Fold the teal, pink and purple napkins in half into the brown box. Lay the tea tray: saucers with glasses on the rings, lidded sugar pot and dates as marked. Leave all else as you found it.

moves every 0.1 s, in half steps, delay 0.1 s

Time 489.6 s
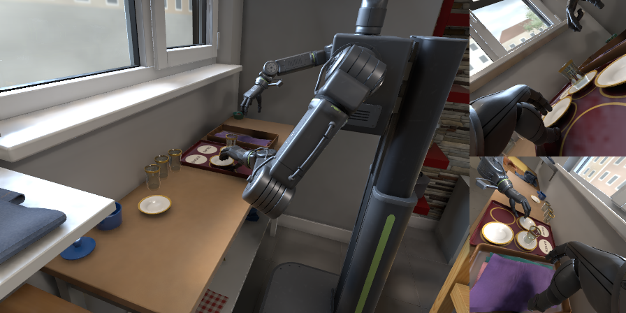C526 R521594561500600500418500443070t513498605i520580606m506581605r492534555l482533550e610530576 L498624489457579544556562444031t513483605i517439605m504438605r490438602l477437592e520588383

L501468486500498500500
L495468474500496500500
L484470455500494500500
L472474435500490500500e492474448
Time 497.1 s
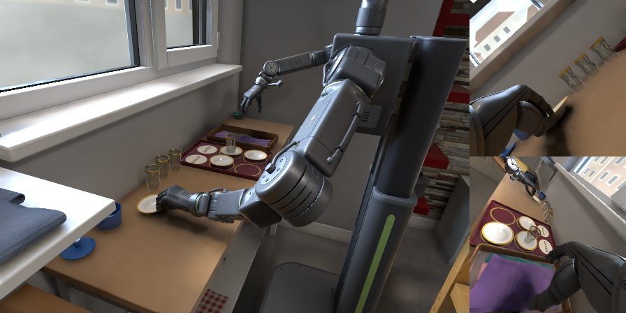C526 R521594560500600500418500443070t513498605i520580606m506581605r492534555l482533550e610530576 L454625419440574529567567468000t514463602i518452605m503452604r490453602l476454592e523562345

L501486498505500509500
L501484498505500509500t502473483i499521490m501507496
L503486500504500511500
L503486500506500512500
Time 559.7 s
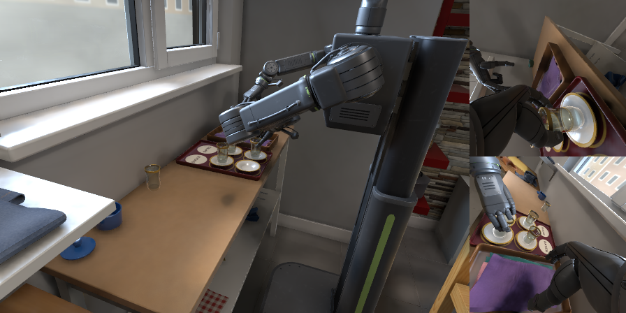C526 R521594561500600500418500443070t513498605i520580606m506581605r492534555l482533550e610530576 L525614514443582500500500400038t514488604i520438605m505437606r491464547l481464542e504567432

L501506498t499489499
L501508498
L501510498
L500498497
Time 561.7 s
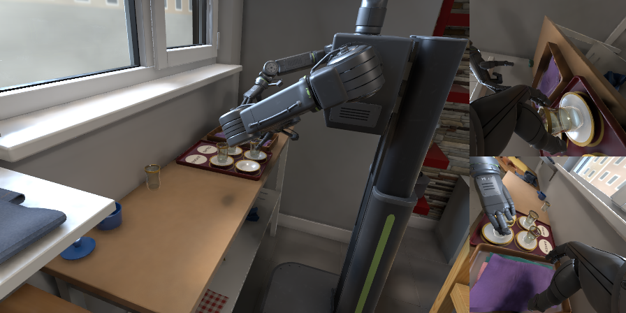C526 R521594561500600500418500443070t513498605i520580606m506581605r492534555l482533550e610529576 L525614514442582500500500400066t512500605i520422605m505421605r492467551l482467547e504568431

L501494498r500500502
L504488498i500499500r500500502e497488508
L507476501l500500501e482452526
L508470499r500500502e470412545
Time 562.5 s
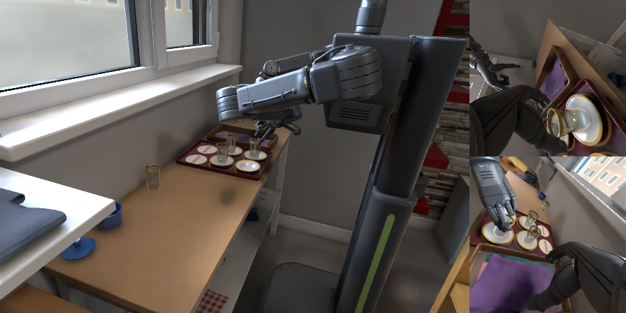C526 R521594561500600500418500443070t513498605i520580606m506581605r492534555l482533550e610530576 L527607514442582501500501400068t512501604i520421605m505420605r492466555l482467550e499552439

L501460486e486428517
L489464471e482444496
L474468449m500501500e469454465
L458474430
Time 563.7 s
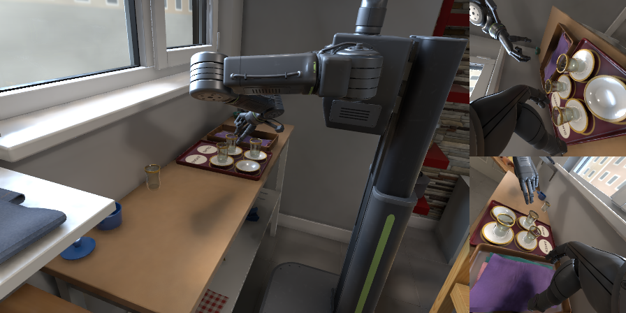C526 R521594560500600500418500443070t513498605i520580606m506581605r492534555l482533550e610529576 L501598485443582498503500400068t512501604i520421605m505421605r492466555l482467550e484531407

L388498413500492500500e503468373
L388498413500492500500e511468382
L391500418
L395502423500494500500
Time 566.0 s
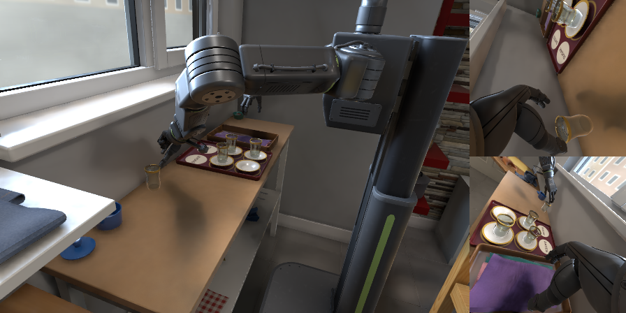C526 R521594560500600500418500443070t513498605i520580606m506581605r492534555l482533550e610529576 L445604452443582495508500400068t512501604i520421605m505421605r492466555l482467550e490524373

L494510498
L494512498
L494512498
L492512497
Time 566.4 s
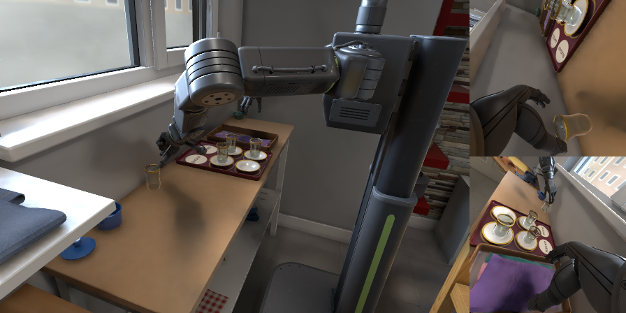C526 R521594560500600500418500443070t513498605i520580606m506581605r492534555l482533550e610529576 L444606452443582495508500400068t512501604i520421605m505421605r492466555l482467550e489525374

L492512497
L492512497
L492512497
L492512497
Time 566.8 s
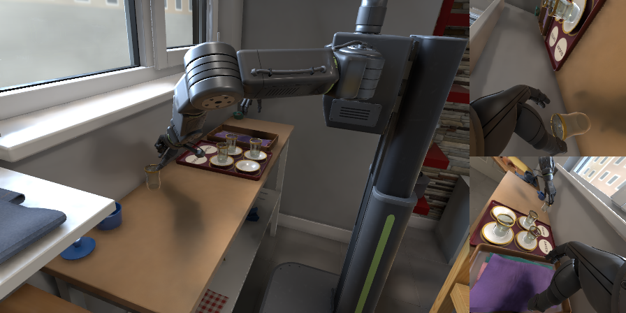C526 R521594560500600500418500443070t513498605i520580606m506581605r492534555l482533550e610529576 L442608452443582495508500400068t512501604i520421605m505421605r492466555l482467550e489527375

L492512497
L492512497
L492514497
L492514497
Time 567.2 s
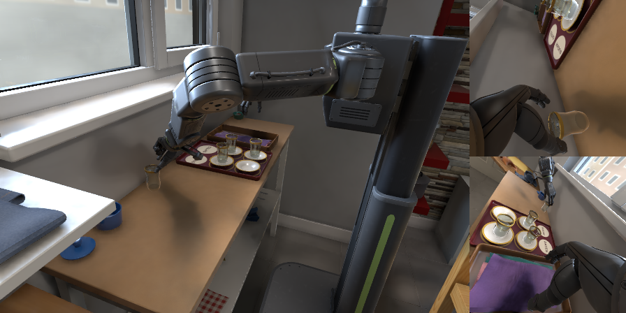C526 R521594560500600500418500443070t513498605i520580606m506581605r492534555l482533550e610529576 L441610452443582495508500400068t512501604i520421605m505421605r492466555l482467550e489528375

L492512497
L492512497
L492512497
L492512497
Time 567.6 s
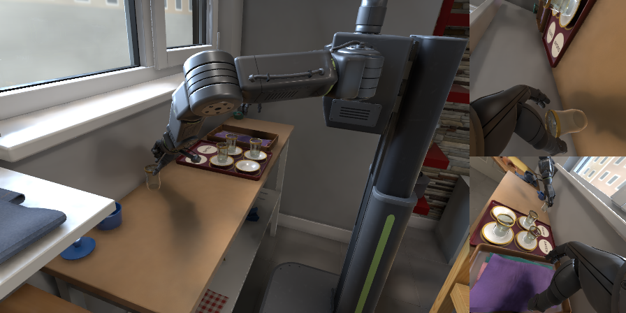C526 R521594560500600500418500443070t513498605i520580606m506581605r492534555l482533550e610529576 L440612451443582495508500400068t512501604i520421605m505421605r492466555l482467550e489530376

L492512497
L492512497
L492512497
L492512497
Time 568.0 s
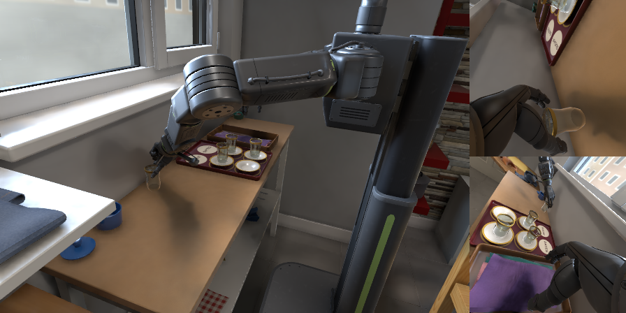C526 R521594560500600500418500443070t513498605i520580606m506581605r492534555l482533550e610529576 L438615451443582495508500400068t512501604i520421605m505421605r492466555l482467550e489532377

L492512497
L494510498500500503500
hold
hold
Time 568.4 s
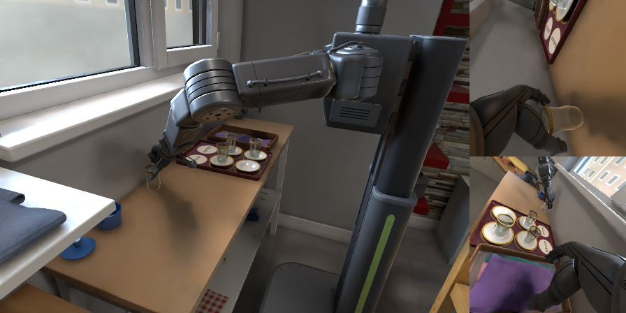C526 R521594560500600500418500443070t513498605i520580606m506581605r492534555l482533550e610529576 L437616451443582495508500400068t512501604i520421605m505421605r492466555l482467550e489533377

hold
hold
Lt500497500i500503500m500503500
Lt500495500i500505500m500505500
Li500505500m500505500
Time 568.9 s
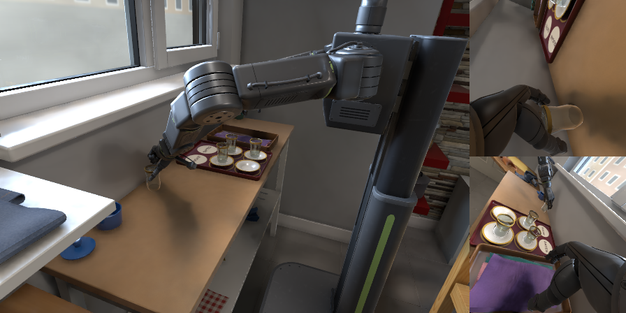C526 R521594560500600500418500443070t513498605i520580606m506581605r492534555l482533550e610529576 L437616451442581495509500400064t512499604i520422605m505422605r492466555l482467550e489534377

Lt500495500i500505500m500505500
Lt500495500i500505500m500505500
Lt500495500i500505500m500505500
Lt500496500i500505500m500505500
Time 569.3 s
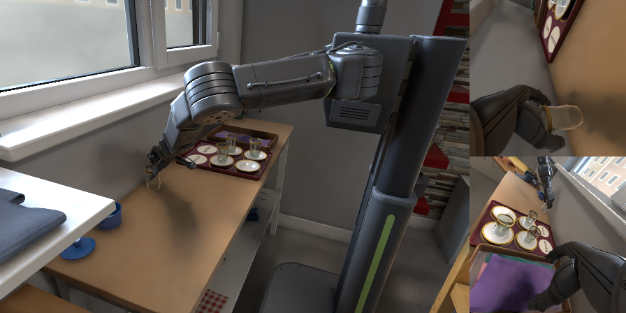C526 R521594560500600500418500443070t513498605i520580606m506581605r492534555l482533550e610529576 L437616451442581495508500400052t512493604i520429605m505429605r492466555l482467550e489534377

Lt500496500i500505500m500505500
Lt500496500i500505500m500505500
Lt500496500i500505500m500505500
Lt500496500i500505500m500501500
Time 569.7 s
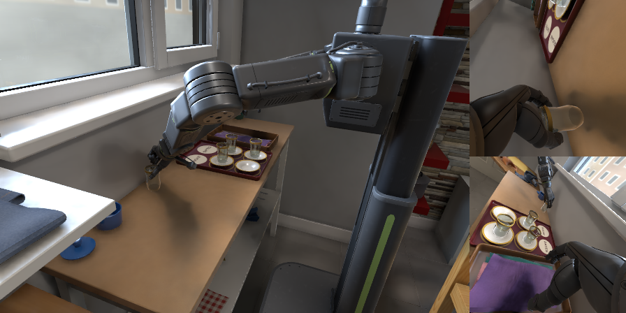C526 R521594560500600500418500443070t513498605i520580606m506581605r492534555l482533550e610529576 L437616451442581495508500400041t512489605i520436605m505435605r492466555l482467550e489534377

Lt500501500i500505500
Lt501496500i500501500m500502500
Lt501491499i499502499m500505499r500500498l500500499
Lt501487498i499503499m500506498l501500498
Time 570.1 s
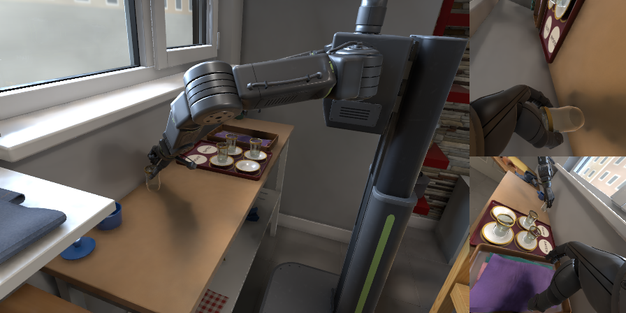C526 R521594560500600500418500443070t513498605i520580606m506581605r492534555l482533550e610529576 L437616451442581495508500400041t512489605i520437606m505435606r492466555l482467550e489534377

Li499504499r500500497
Li500506500m500506499l501500498
Li500506499m500507499r500500498l500500498
Lr500500498l500500498
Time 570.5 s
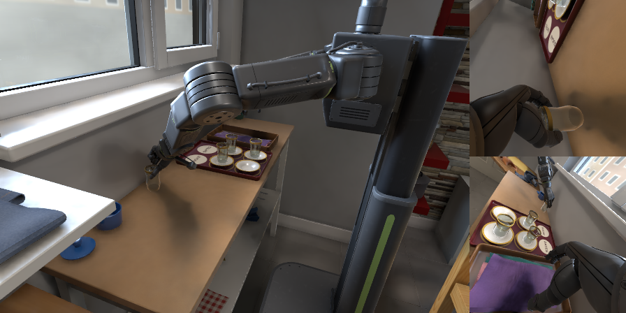C526 R521594560500600500418500443070t513498605i520580606m506581605r492534555l482533550e610529576 L437616451442581495508500400039t513487604i520437605m505435605r492466552l483467547e489534377

Lt500489499r500500498l500500498
hold
Lr500500498l500499498
hold
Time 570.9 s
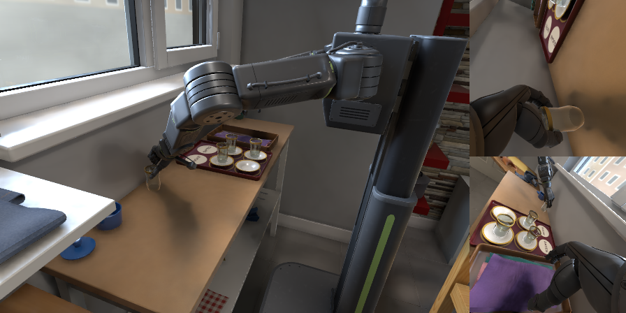C526 R521594560500600500418500443070t513498605i520580606m506581605r492534555l482533550e610529576 L437616451442581495508500400039t513488604i520438605m505436605r492467549l482466544e489534377

hold
L501496498m500506499r500499499l500499499
L503492500
L506486499
L509480502500500497500
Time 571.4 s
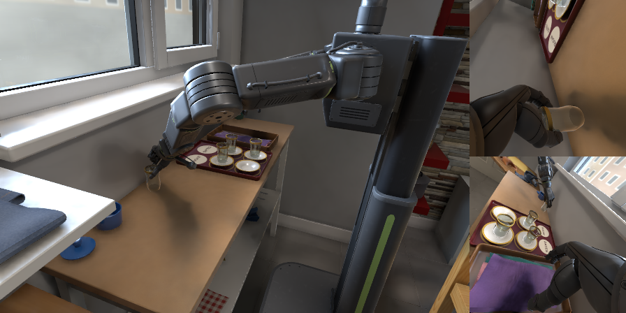C526 R521594560500600500418500443070t513498605i520580606m506581605r492534555l482533550e610529576 L437616451442581495508500400039t513488604i520438605m505436606r492466548l482465543e489533377

L515474504m500506498r500499499
L525468507
L540466511
L553464513
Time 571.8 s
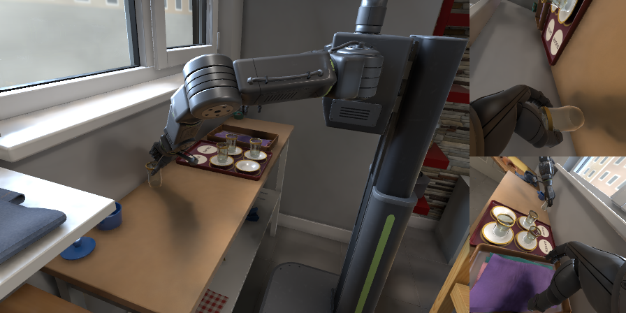C526 R521594560500600500418500443070t513498605i520580606m506581605r492534555l482533550e610529576 L440612452443582495509500400039t513488604i520438605m505436605r492465548l482465543e489529376

L565466518r499499499
L575466521
L584470522500498500500e501488496
L592474526500496500500
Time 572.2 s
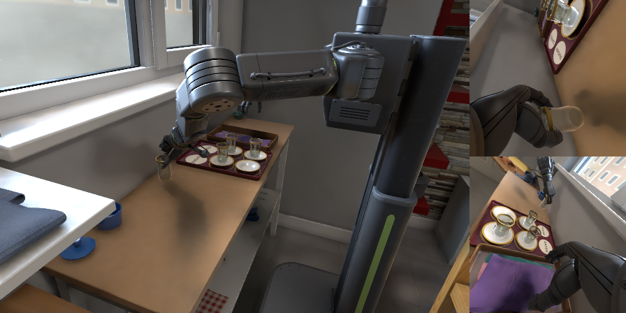C526 R521594560500600500418500443070t513498605i520580606m506581605r492534555l482533550e610529576 L451607455443582495509500400039t513488604i520438605m505436605r491464547l482465543e489527374

L599480529500494500500
L607484532500492500500
L613490534500490500500
L617492535501488498500e487524543
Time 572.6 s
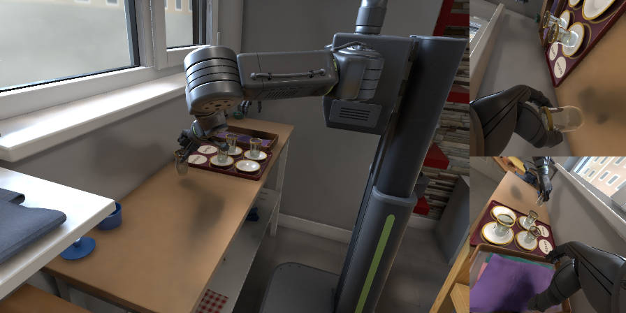C526 R521594560500600500418500443070t513498605i520580606m506581605r492534555l482533550e610529576 L466604460443582492513499401039t513488604i520438605m505436605r491464547l482465543e489529376

L617494535501488498500e485528555
L619496537500488500500e484534569
L619496537500488500500e485540577
L619496537500488500500e488544587
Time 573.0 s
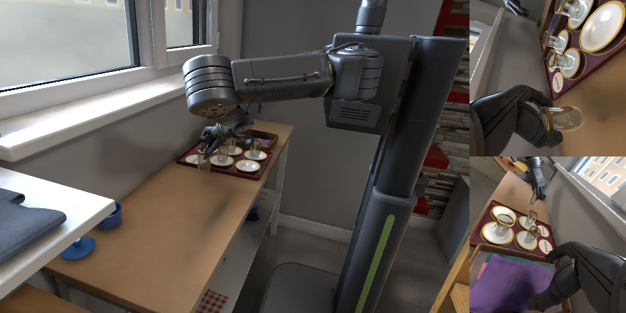C526 R521594560500600500418500443070t513498605i520580606m506581605r492534555l482533550e610529576 L482604465444582489518499402039t513488604i520438605m505436605r491464547l482465543e486533385

L612496539501488498500e489526605
L608498544501490498500e489442674
Re497502500 L591500546e505388712
L574500548499496502500e529370720
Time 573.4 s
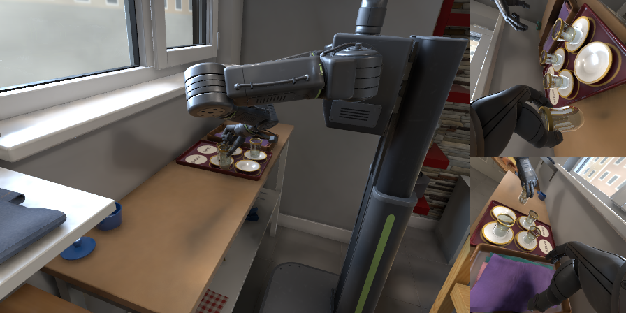C526 R521594560500600500418500443070t513498605i520580606m506581605r492534555l482533550e610530576 L499603472446583487524500403039t513488604i520438605m505436605r491464547l482465543e484530407

L558502545498496503500e546398685
L552502548e555432651
L549504548e552464616
L544506547e549478596
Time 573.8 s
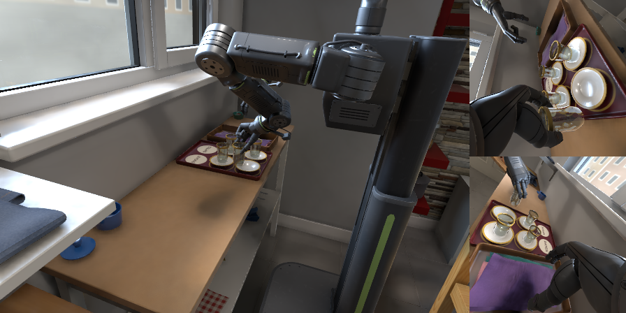C526 R521594561500600500418500443070t513498605i520580606m506581605r492534555l482533550e610530576 L510604481445582485526500403039t513488604i520438605m505436605r491464547l482465543e491517433

L538510545e539498571
L532512540e531506555
L523516533
L516516522
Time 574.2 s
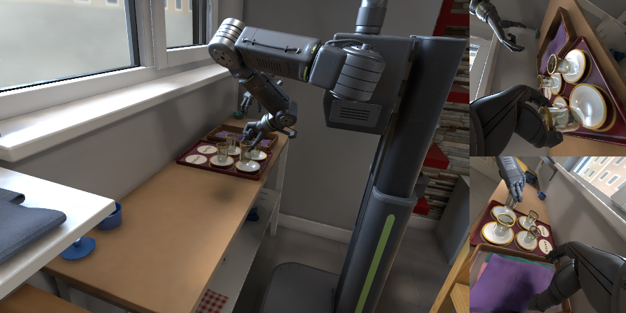C526 R521594561500600500418500443070t513498605i520580606m506581605r492534555l482533550e610530576 L514606487445582485526499403039t513488604i520438605m505436605r491464547l482465543e497517443

L509514515
L507510508
L504506505
hold
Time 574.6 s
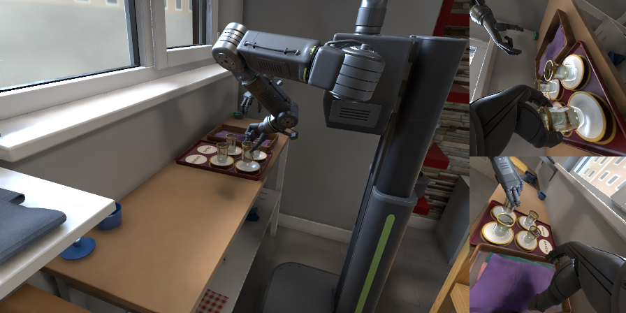C526 R521594560500600500418500443070t513498605i520580606m506581605r492534555l482533550e610530576 L516608490445582485526499403039t513488604i520438605m505436605r491464547l482465543e498519445

hold
hold
hold
L502502497
L502506497
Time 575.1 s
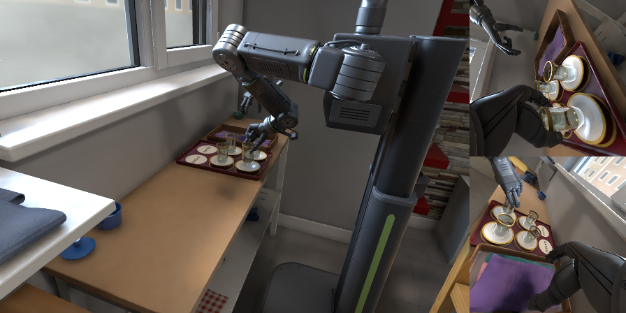C526 R521594561500600500418500443070t513498605i520580606m506581605r492534555l482533550e610530576 L516608490445582485526499403039t513488604i520438605m505436605r491464547l482465543e498520445

L502510497502500501500
L502512497
L502514497e505506509
L502514497
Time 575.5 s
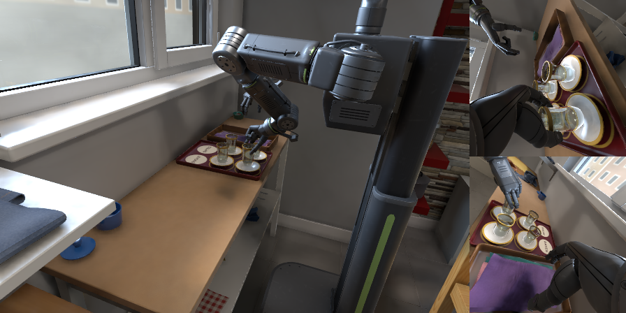C526 R521594561500600500418500443070t513498605i520580606m506581605r492534555l482533550e610530576 L516610490445582485526500403039t513488604i520438605m505436605r491464547l482465543e498521446

L502514497
L502514497
L502512497
L502510497
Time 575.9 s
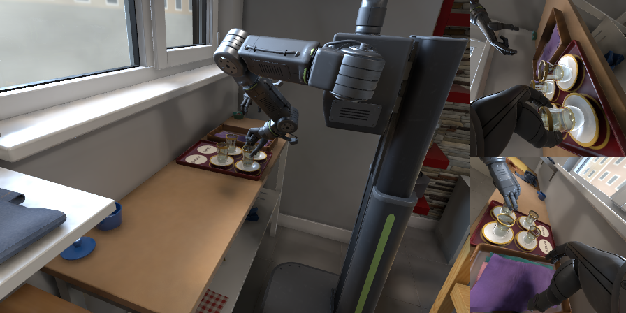C526 R521594561500600500418500443070t513498605i520580606m506581605r492534555l482533550e610530576 L516612490445582485526500403039t513488604i520438605m505436605r491464547l482465543e499523447

L501508498
L501508498
L501508498
L501508498
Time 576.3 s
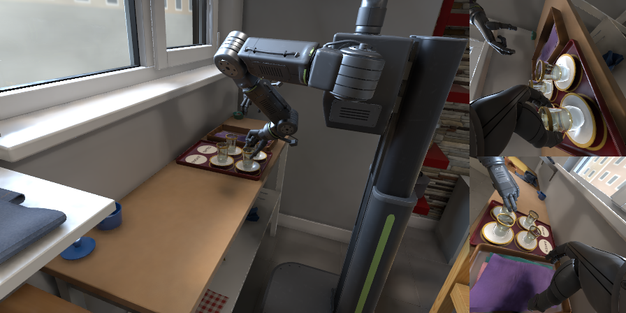C526 R521594561500600500418500443070t513498605i520580606m506581605r492534555l482533550e610530576 L516614490445582485526500403039t512488604i520438605m505436605r491464547l482465543e499524447

L502508497
L500498497t503488499i499504500
hold
L500496497
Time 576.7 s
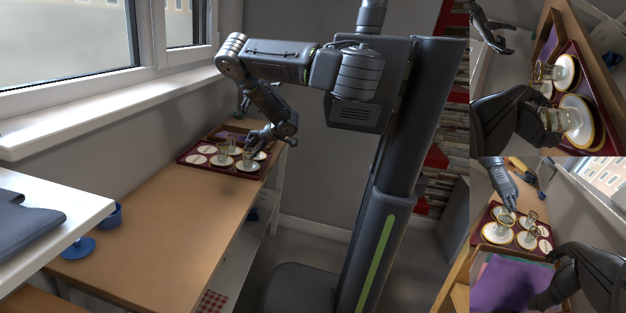C526 R521594561500600500418500443070t513498605i520580606m506581605r492534555l482533550e610530576 L516614490445582485526500403039t512488605i520438605m505436605r491464547l482465543e499524447

hold
hold
hold
Lt501492499i500503499m500504499
L501500496t500498500i500501500m500501500
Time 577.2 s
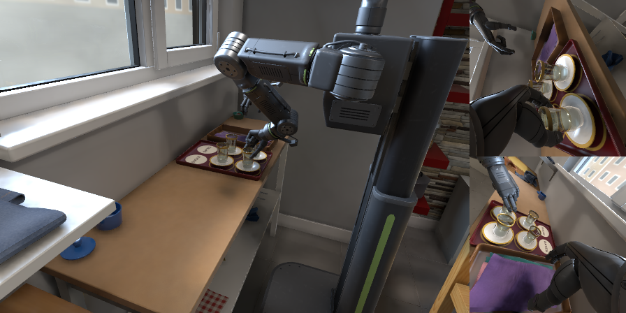C526 R521594561500600500418500443070t513498605i520580606m506581605r492534555l482533550e610530576 L516614490445582485526500403040t513488605i520437605m505436605r491464547l482465543e499524447

Lt500501500i500499500m500499500
Lt500501500i500498500m500499500
Lt500502500i500498500m500498500
Lt500503500i500497500m500498500
Lt500504500i500496500m500496500
Lt500502500
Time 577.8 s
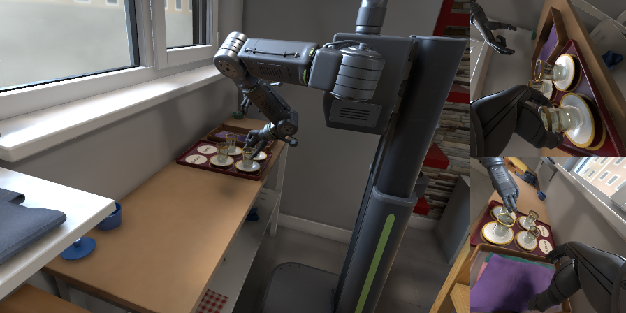C526 R521594561500600500418500443070t513498605i520580606m506581605r492534555l482533550e610530576 L516614490445582485526500403047t512492605i520433605m505432605r491464547l482465543e499524447

Li500497500r500500501l500501503
Lt500499500r500502505
L502498497t500503500i500495500m500496500r500501504l501502503
Lt500508500i500490500m500490500r501502504l501501503e504492505
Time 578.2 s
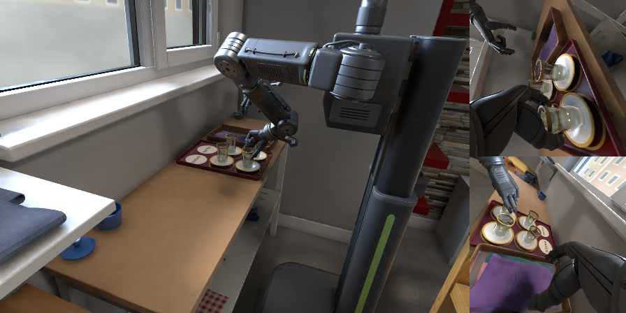C526 R521594561500600500418500443070t513498605i520580606m506581605r492534555l482533550e610530576 L516614490445582485526500403050t512492605i520431605m505430605r491465550l481466546e499524447

Lt500509500i500490500r500502503l501501503
Lt500506500r500501503l500500502
hold
L501500496l500500501
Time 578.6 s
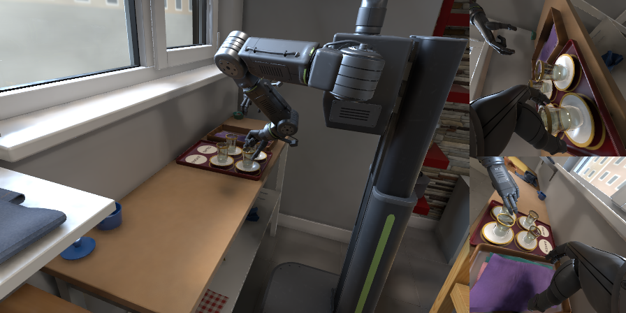C526 R521594561500600500418500443070t513498605i520580606m506581605r492534555l482533550e610530576 L516614489445582485526500403069t512502605i520420605m506421605r492467554l482467549e499523448

Lr500499501
hold
hold
L503494500r500500501
L503488500
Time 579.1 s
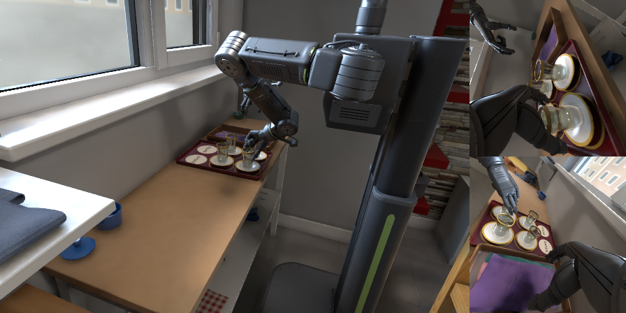C526 R521594561500600500418500443070t513498605i520580606m506581605r492534555l482533550e610530576 L516614489445582485526500403069t512502605i520420605m506421605r492466555l482468550e499524448

L506478499e505480504
L507470501e508470506
L509462502e511462509
L510460503e509458507
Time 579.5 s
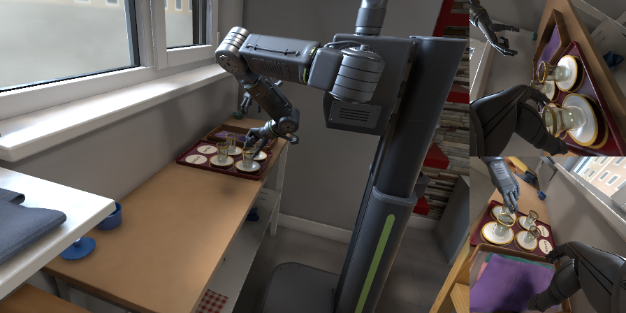C526 R521594561500600500418500443070t513498605i520580606m506581605r492534555l482533550e610530576 L517609490445582485526500403069t512502605i520420605m506420605r492466556l482468550e500520448

L509458502e509460505
L508460499m500499500e507466501
L498462486e497466488
L485466468t500501500i500499500m500498500e485468471
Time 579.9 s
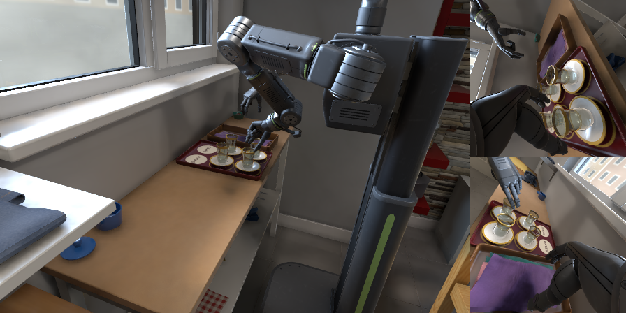C526 R521594561500600500418500443070t513498605i520580606m506581605r492534555l482533550e610530576 L518603489445582485526500403069t512502605i520420605m506420605r492466556l482468550e501514448

L467470441e467470444
L449476419t500502500i500498500m500498500e452480415
L438480404
L431482396t500502500i500498500m500498500e445484376
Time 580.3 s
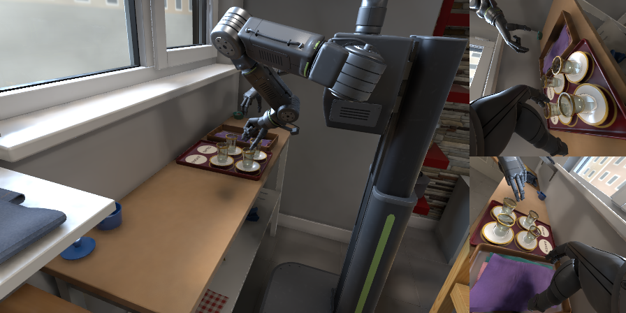C526 R521594561500600500418500443070t513498605i520580606m506581605r492534555l482533550e610530576 L512600480445582486526500403073t512504605i520418605m506418605r492466556l482468550e495510438

L425486394500502500500e444492347
L418490393501504498500t500502500i500498500m500498500e451492325
L408496393501506496500e465500298
L397500395501508493500t501502500i500498500m500498500e486510271
